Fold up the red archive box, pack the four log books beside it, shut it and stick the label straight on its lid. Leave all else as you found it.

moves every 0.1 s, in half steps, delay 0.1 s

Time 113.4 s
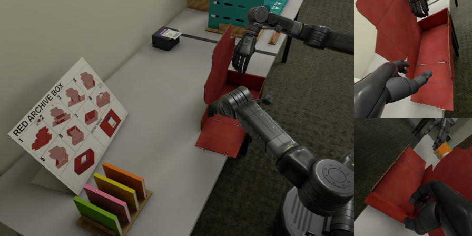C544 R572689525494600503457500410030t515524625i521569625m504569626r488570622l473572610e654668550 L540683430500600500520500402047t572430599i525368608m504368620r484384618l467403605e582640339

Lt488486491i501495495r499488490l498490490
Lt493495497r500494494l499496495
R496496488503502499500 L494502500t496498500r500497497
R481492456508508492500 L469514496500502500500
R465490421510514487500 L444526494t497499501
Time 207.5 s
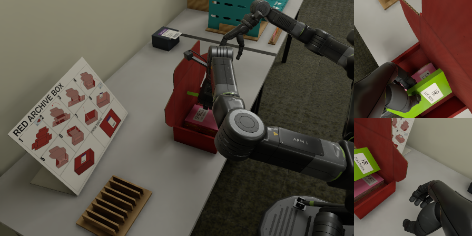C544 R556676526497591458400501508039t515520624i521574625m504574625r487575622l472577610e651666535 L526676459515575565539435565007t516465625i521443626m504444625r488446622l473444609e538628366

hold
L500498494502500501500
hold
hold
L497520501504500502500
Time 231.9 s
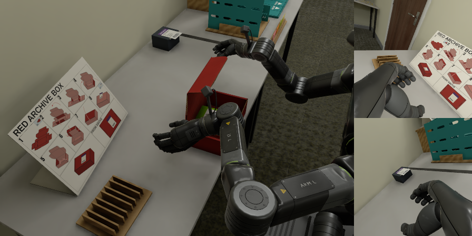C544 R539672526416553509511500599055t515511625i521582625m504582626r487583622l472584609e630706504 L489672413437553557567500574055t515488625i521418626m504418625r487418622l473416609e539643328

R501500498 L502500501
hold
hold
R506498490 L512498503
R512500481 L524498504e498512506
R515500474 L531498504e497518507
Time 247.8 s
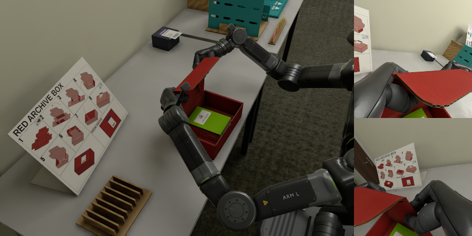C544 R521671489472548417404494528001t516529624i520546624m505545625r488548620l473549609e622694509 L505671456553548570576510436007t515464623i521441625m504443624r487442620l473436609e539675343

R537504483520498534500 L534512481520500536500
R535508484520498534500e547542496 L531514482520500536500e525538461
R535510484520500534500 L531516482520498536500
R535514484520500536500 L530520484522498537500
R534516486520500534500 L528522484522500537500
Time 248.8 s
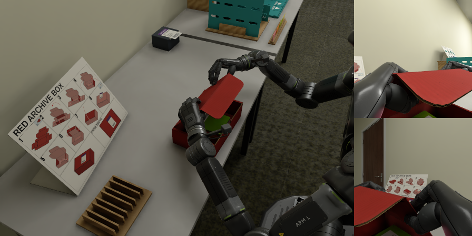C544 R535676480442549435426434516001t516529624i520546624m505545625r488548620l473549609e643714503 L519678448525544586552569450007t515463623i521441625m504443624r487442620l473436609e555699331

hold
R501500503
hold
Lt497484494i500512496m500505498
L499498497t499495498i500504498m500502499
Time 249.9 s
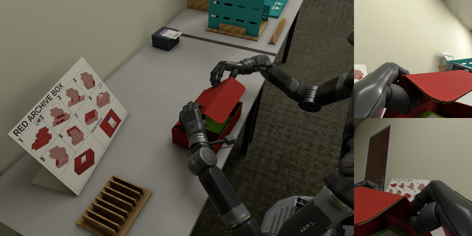C544 R536677480439547436431429513001t516529623i520547624m505545625r488548620l473549609e646716501 L519677441521542588547575453015t515468624i521438626m504439625r487438620l473432609e559703329

L487464436t500519500i500485500m500486500r500488501l500485500e505476457
L489460437496500498500t500522499i500486500m500485500r500487501l499486500
L495456439491502496500t500514500r500489500l499493500
L505446452480502492500t500502500i500496500r500493500l500499500
Rt496523491i498484492m500495497 L516440467471502486500t500496501
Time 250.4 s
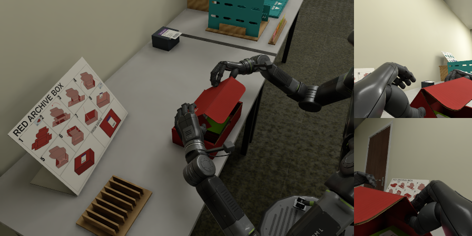C544 R537677480439547436431429513001t516529623i520546624m505545625r488548620l473549609e646716501 L516668426522545587548572450059t515493624i521419626m504419625r487420621l472415609e560696317

L524442484464500483500m500499500
L529454499464500483500t500498500
L535472519464500483500
L539490536464498483500
L543504552464498483500
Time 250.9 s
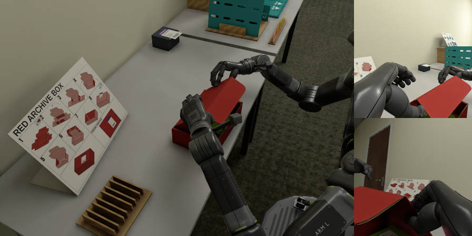C544 R537677480439547436431429513001t516530623i522547624m503545625r488548620l473549609e646716501 L522659424530564570556547432055t515488624i521419626m504418625r487418621l473416609e553674310

L544512561465498486500
L540522562474500489500
L529528555487500495500
L519532543e488508530
L512532535
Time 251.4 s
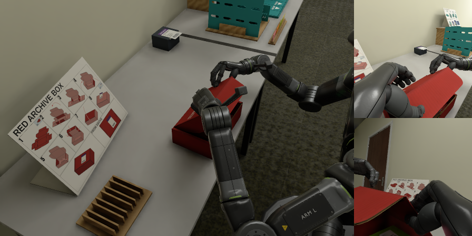C544 R537677480439547436431429513001t516530623i522547624m503545625r488548620l473549609e646716501 L531664437536575556561526425055t515488624i521419626m504418625r487418621l473416609e544669322

L500532522500500500500
L491534516
L485532511
L487532512
L491520507
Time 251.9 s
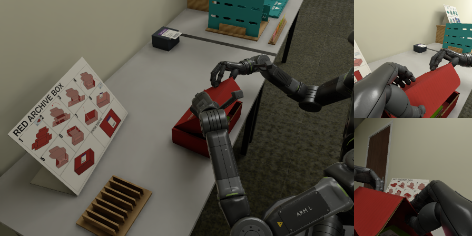C544 R537678480439547436431429513001t515529623i521546624m503545624r488548620l473549609e646716501 L529673442537575555561526425056t517489624i521419626m504418625r487418621l473416609e543673326

Lt498499500
Ri497486493m501495498 Lt497499500
Lt496498500
hold
Rt498512497i498493497m501498499
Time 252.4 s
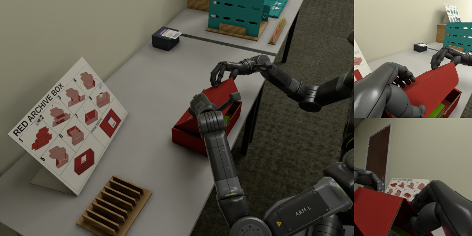C544 R537678480439547436431429513001t515529623i522546624m503545625r488548620l473549609e646716501 L529674443537575555561526425055t517489624i521419626m504418625r487418621l473416609e543674326

R504496500t500501500i499500500m500500499 Lt496499500
R507494503t500499500i500501501m500501500r500501500l500501500
R510490506t500499500i500502501m500502500r500502500l500502500
R519484517t500499500m500502500r500503500l500503500 Lt496498500
R528476527t500500499i500502500m499503500r500504500l500504500
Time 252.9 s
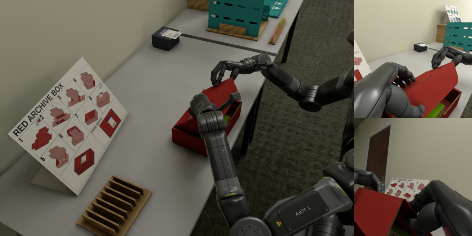C544 R538677481440548436431429512008t515524624i522548625m504547625r488549620l473550609e646716501 L529674443537575556561526425055t516488624i521419626m504418625r487418621l473416609e543674326

R536470539t500496499i500512500m499513500r500511501l498512500 L503506499502500505500t496499500
R540466545t500491499i500520501m500519501r500517501l499518500 L505516498504498510500
R541460552t501486500i500521501m500520501r500520501l500520500 L510526496508498512500
R545450559t500493501i500515500m501513500 L511528494506500511500t496499500
R545440568t500500501m501508500r500507501l500507500 L511528494507500509500
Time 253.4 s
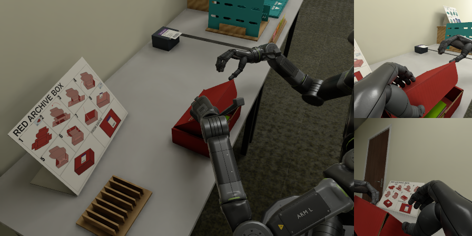C544 R547669491439547436431429513042t515512624i521569626m503568626r488571621l472572609e651713508 L530678442532575558560532426055t515488625i521419626m504418625r487418621l473416609e545675324

R546436571t500505501l500503500 L511528494505500509500
R537450556t500505500 L511528494506500511500
R520472530t500505500 L511528494505500513500t499498499l500502500
Rt500504500 L510530491505500513500t501494499i500503499m500502500l500506500
L510530491508500512500t502492499i500504499
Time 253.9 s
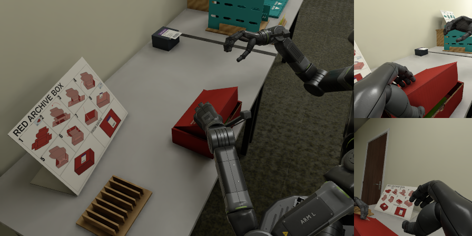C544 R555658504439547436431429513041t515517625i522574625m504574626r488575622l473577609e655706516 L532684441525574562556541428058t514490624i521419626m504417625r488417621l473417609e548679320

R501498498 L509524493507500509500
L506514496t500492500i500502500m499504500r500501500l500502500
L503504499499500502500t499493500i500502501l500502500
Lt499494500r500501500l500501500
Lt499496500i500499500
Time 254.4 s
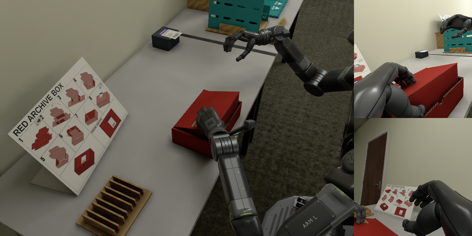C544 R555658504440547436431429513040t515519625i522574625m504574626r488575622l473577609e654706516 L533688440520573565553547430053t516488624i521423625m504417625r488416621l473422609e551681317

hold
Rt500497500i500505501m500503500r500499499 Lt498496500
Rt500487501i500513502m501510501r500486494l501494499 L501500498
Rt500477500i501523501m501521501r501470476l503477491
Rt500475499i502522499m502526500r502469458l506463470
Rt500482497i502515497m502521498r499484456l505472457
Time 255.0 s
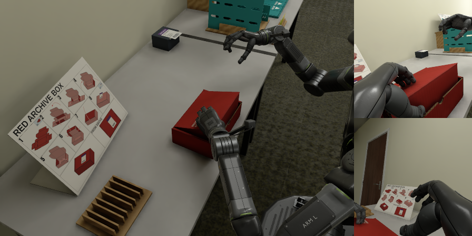C544 R555658504439547436431429513076t515501625i522594627m505590627r490549604l475558603e654706516 L533688440520573565553547430055t515489625i521422625m504417625r488416621l473422609e551681317

Ri501508498r500497474l501490466
Rt500496499r501500493l500499485
Rm500501500r501500498l501500497
Rr501500498l501500498
R501500503501502498500t500507501i500495501m500497500r501500496l501501496 L501500498498500499500t499497499m500503499l501500500
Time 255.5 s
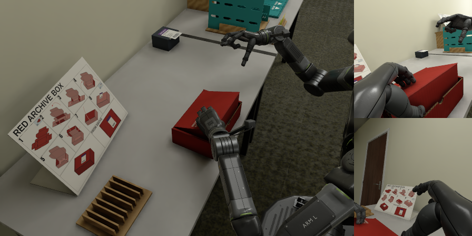C544 R555658504439547436431429513096t515487623i524605624m506606625r490540569l479538563e654706516 L533688440520573565553547430055t515489625i521422625m504417625r488416621l473422609e551681317

R497504529506512496500t500512501i500490501m500491500 L504498500490500498500t499497500m500503500
R491512559513524495500t500512501i500486501m500488500l500500498 L506494500478498495500i500499500
R487516579518534494500t500512500i500489500m500487500 L506492500471496492500t500497500m500503500l499500500
R487518585518536492500t500513500i500489500m500488500 L508494501469496492500r499500500
R487518585519536491500t500513500i500489500m500488500 L508496501468496493500
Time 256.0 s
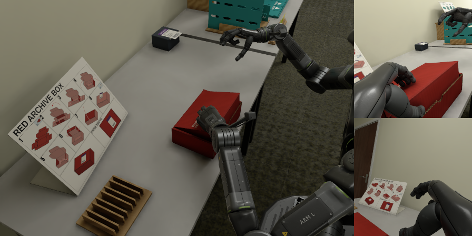C544 R552661516432555451431430518071t515504624i524589626m506591625r490540566l479539560e657703518 L534687440522581554556535425055t515489625i521421625m504416626r488415621l473422609e549679320

R485516583518536492500t500513500i500489500m500488500 L508498501470496494500
R485516583518536492500t500511500i500489500m500488500 L506500502470496494500t500501500i500497500m500502499r500503500l500495500
R485518583518536492500t500509500i500488500m500488500e493492506 L506502502470496494500
R485518585519536491500t500507500i500494500m500495500 L503504503468496493500m500501500l500496500e475470544
R484520582519536491500t500502500i500496500m500495500 L503506503470496494500r500504500
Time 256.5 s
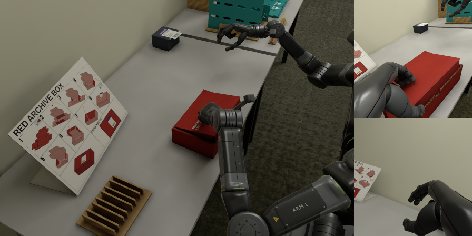C544 R548667538426565482433432528034t515522624i524571626m506572625r490540566l479539560e659699522 L535688440525591533560512421054t515488624i521419625m504418625r487415621l473417609e542674329

R484516582518536492500t500499500m500499500 L503506503471496492500l500499500
R482518581518536492500t501504499i500495499m500496499 L506510502471496492500r500504501
R482518581518536492500t500501500i500499500m500499500 L505508504470496494500
R482520581519538491500t500504499i500498499m500498499 L504508506470498494500
R482520581518538492500t500500501i500502500m500500501 L502506505474498494500r500502500
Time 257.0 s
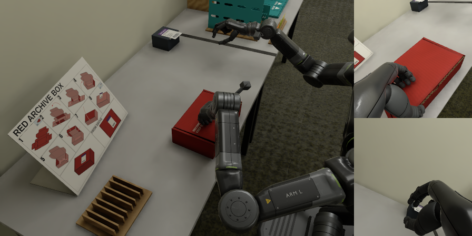C544 R544672560431571514437432538027t515525624i524567625m506569625r490540566l479539560e654698522 L536690441529595510563489423055t515488624i521419625m504418625r488418622l473415609e538668340

R480520580518536492500 L501508503483498495500
R479520582518536492500 L500510500490498498500
R481518579518534492500 L501510498
R488510551513524495500 Lr500499500
R493504521 Lm500499500
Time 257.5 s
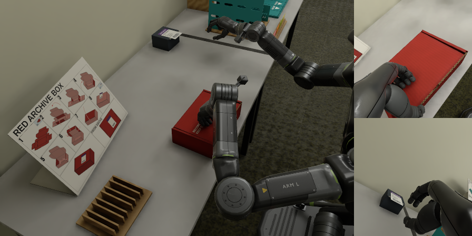C544 R540677582444571542445430545028t515525625i524568625m506569626r491540566l479539560e642697519 L536692441531595500563480425054t515488624i521419625m504419625r488420621l473415609e536665347

R499498502503504499500 Lr499498500
Lm499498501r499497501
Lr499497501
L502498496t500495500i500505500m500504501r499504501l500505500
L502476496
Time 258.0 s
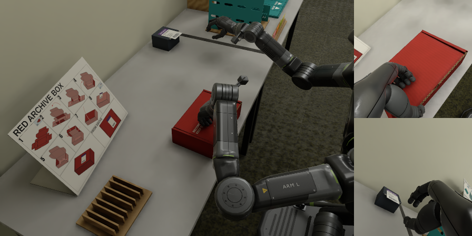C544 R539678583446571545446429545028t515525625i524568625m506569626r491540566l479539560e640697518 L536692441530595500563480425054t515488624i521419625m504419625r488420621l473416609e536666347

L494460493502508501500t500495500i500505500m500505500r500505500l500505500
L479454487504520506500t500496500i500504500m500506500r500506500l500505500
L466466482505530509500t500496500i500504500m500506500r500505500l500505500
L461478480506536511500t500496500i500504500m500505500r500505500l500505500
L461484480508538512500t500496500i500504500m500506500r500506500l500505500
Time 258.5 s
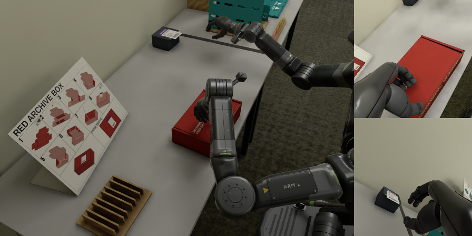C544 R539678583446571545446429545028t515525625i524568625m506569626r490540566l479539560e640697518 L531684439527596498553483417038t515481624i521427625m504428626r487428622l473425609e536663346

L461488480507538514500t500496500i500504500m500506500r500505500l500505500
L461488480507536514500t500496500i500504500m500506500r500506500l500505500
L462490478505536513500t499495500i500504500m500506500r500506500l500505500
L462488478506536511500t499495500i500504500m500506500r500506500l500505500
L462488478506538511500t500495500i500504500m500506500r500506500l500505500
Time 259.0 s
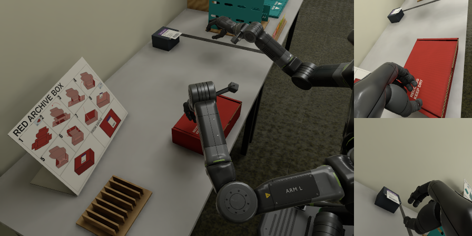C544 R539678583446571545446429545028t515525625i524568625m506569626r491540566l479539560e640697518 L521682434515599496525493404024t515474625i521433625m504437626r487438622l473433609e536663343

L461488480505538513500t500495500i500504500m500506500r500506500l500505500
L461488480505538513500t500495500i500504501m500506500r500506500l500505500
L461488480505538513500t500495500i500504500m500506499r500506500l500505500
L462488478507536514500t500495500i500506500m500506500r500505500l500505500
L469490481506530511500t500495500i500506500m500504500l500505500
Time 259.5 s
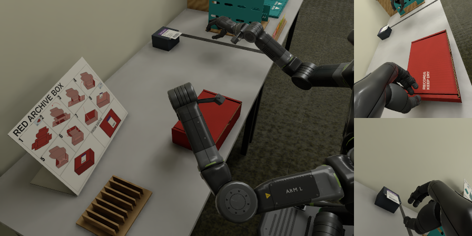C544 R539678583446571545446429545028t515525625i524568625m506569626r490540566l479539560e640697518 L510680429504600498494498400008t515466625i521440626m504447625r487447622l473441609e536662343

L483494489504518506500t500495500i500506500l500505500e497492501
L495496496t500495500i500506500
Lt500494500i500505500
Lt500496499i500503499
Lt500493497i500505498m500502499
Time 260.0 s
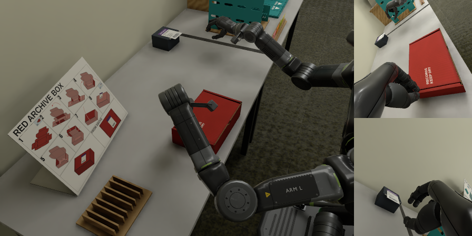C544 R539678583446571545446429545028t515525625i524568625m506569626r490540566l479539560e640698518 L507679428500600500483500401000t515459625i521447626m504450626r487449622l473447609e536661343

Lt500495498i500504498m500501499
Lt501496499i500501500
R501498498 L502498496t501495499
hold
L502498496i500502499
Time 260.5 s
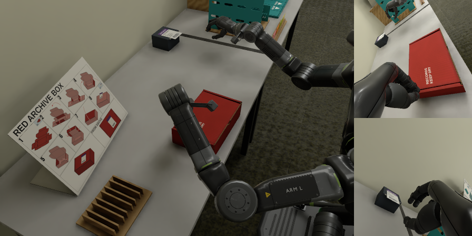C544 R539678583446571545446429545028t515525625i524568625m506569626r490540566l479539560e640698518 L507679427500600500483500401000t515459625i521449626m504450625r487449622l473447609e536661343

hold
Lt501496499
Lt501496499
Lt501497499i500499500 B501498501
B504491505
B508478512
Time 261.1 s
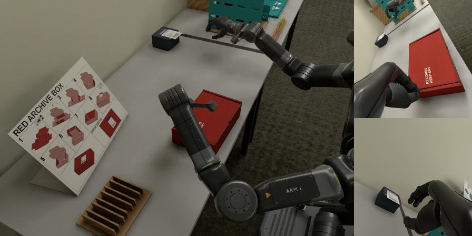C544 R539678583446571545446429545028t515525625i524568625m506569626r491540566l479539560e640698518 L507679427500600500483501401000t514460625i521451625m504450625r487449622l473447609e536661343

B514464519
L504498510497500501500 B518453524
B521446528
B523443530
Lt500496499 B523445529
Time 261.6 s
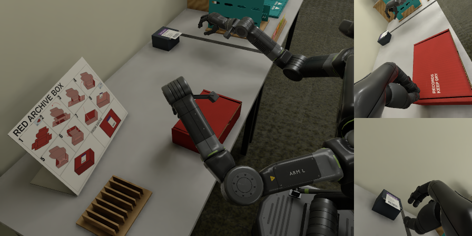C544 R528678596443571541442429541028t515525625i524568625m506569626r491540566l479539560e633698537 L507679438500600500490500400000t514460625i521451625m504450625r487449622l473447609e542661356

B520450526
B516460521
Lt501497498 B511471516
B506484509
Lt501496499
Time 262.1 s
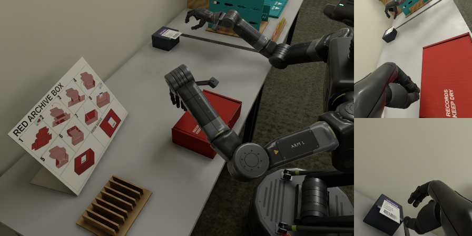C544 R513678610439571536439429536028t515525625i524568625m506569626r490540566l479539560e623698560 L506679451500600499499499400000t514460625i521451625m504450625r487449622l473447609e548661371

Lt501495499i500499500
hold
hold
hold
hold
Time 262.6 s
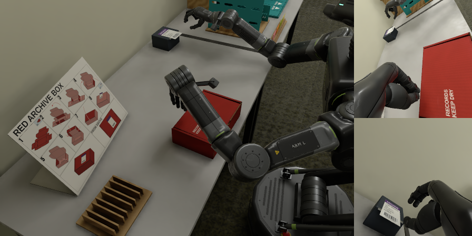C544 R512678609439571536439429536028t515525625i524568625m506569626r491540566l479539560e622698562 L506679450500600500500500400000t514460624i521451625m504450625r487449622l473447609e548661372

hold
Lt500496498
Li501499500
hold
hold
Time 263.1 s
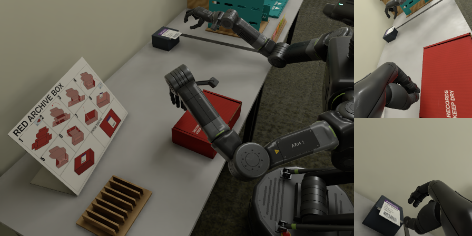C544 R512678610439571536439429536028t515525625i524568625m506569626r490540566l479539560e622698562 L506679451500600500500500400000t514460624i521451625m504450625r487449622l473447609e548661372

R488504504
R467514512
R450524521
R445526523
R458520517
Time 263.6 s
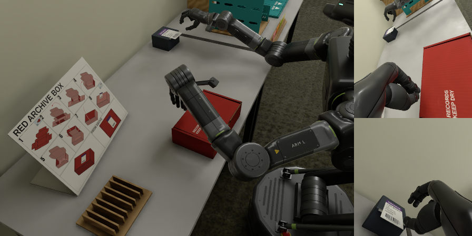C544 R504682614439571536439430536028t515525625i524568625m506568626r490540566l479539560e616694560 L506679451500600500500500400000t514460624i522451625m504450625r487449622l473447609e548661372

hold
hold
hold
R503498499
R500502500
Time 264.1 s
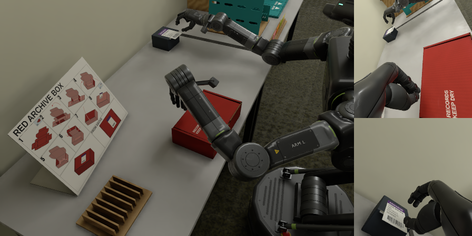C544 R501683615439571536439429536028t515525625i524568625m506568626r490540566l479539560e614692560 L506679451500600500500500400000t514460624i522451625m504450625r487449622l473447609e548661372

R492522503
R487540505
R486548507
R491540507
R491532505
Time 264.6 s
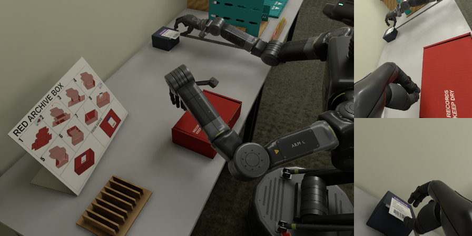C544 R499691616439571536439429536028t515525625i524568625m506568626r491540566l479539560e612693558 L506679451500600500500500400000t514460624i522451625m504450625r487449622l473447609e548661372

R492526503
R487516505
R486508507
R491500505
Li500499500
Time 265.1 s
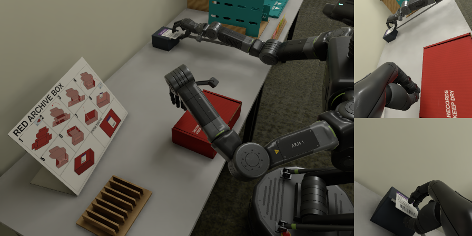C544 R495697618439571536439429536028t515525625i524568625m506568626r491540566l479539560e609690557 L506679451500600500500500400000t514460624i522451625m504450625r487449622l473447609e548661372

hold
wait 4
R503494497
hold
hold
hold
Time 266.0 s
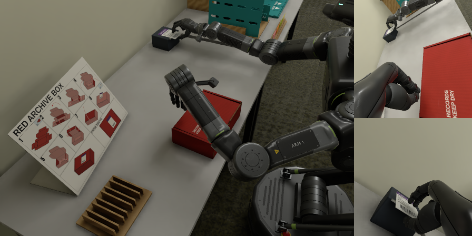C544 R496696618439571536439429536028t515525625i524568625m506568626r491540566l479539560e609690557 L506679451500600500500500400000t514460624i522451625m504450625r487449622l473447609e548661372

Rt500505499i500497500m500496499
Rt500507499i500496500m500494499
Ri500495500m500495500
Rt500504500i500495500m500496500 Li500498500
Ri500495500m500496500
Rt500503500i500495500m500495500
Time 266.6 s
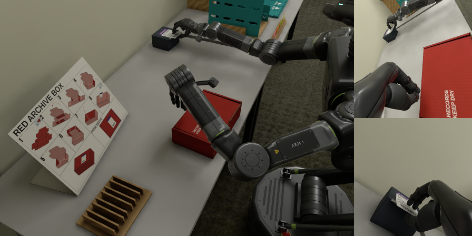C544 R496696618439571536439429536014t515533624i524562625m506562625r490540566l479539560e609690557 L506679451500600500500500400000t514460624i521451625m504450625r487449622l473447609e548661372

Rt500504500i500495500m500495500
Ri500495500m500495500
Rt500504500i500495500m500495500
Rt499504500i500495500m500495500
Rt500505500i500499500m500500499
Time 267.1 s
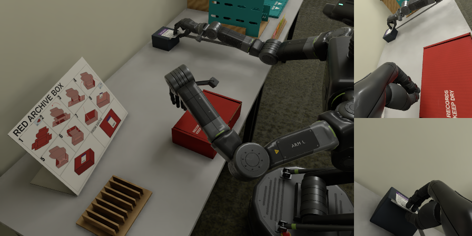C544 R496696618439571536439429536004t515536625i524555626m507555626r491540566l479539560e609690557 L506679451500600500500500400000t514460624i521451625m504450625r487449622l473447609e548661372

Rt500501499i499498499m500498499
Rt500507498i499494498m499495498r500500499l500500499
Rt501513495i498490496m499491496r500500497l501500497
Rt502517493i498490496m499490495
R503500499t502515494i497490496r500500497l501501497
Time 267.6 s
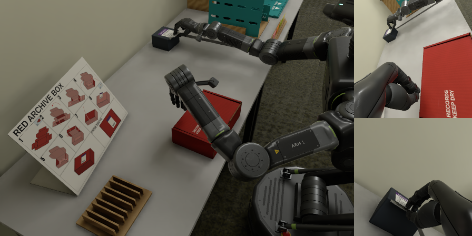C544 R495696618439570536439429536000t515540624i524554626m506554626r491540564l479539558e609690557 L506679451500600500500500400000t514460624i521451625m504450625r487449622l473447609e548661372

Rt502513495m499490495r500500497
Rl500500498
R503500499i498490496r499500497l500500498
R503498499l500500498
Rr500501497l500501498
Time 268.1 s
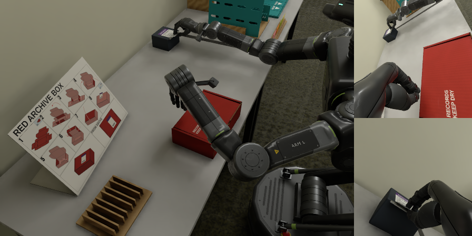C544 R495695618439570536439429535000t515541623i524553625m506554625r490540559l479540554e609690557 L506679451500600500500500400000t514460624i521451625m504450625r487449622l473447609e548661372

R503498497l500501498
R503496497
Rr499501499l500501499
R505494498
hold
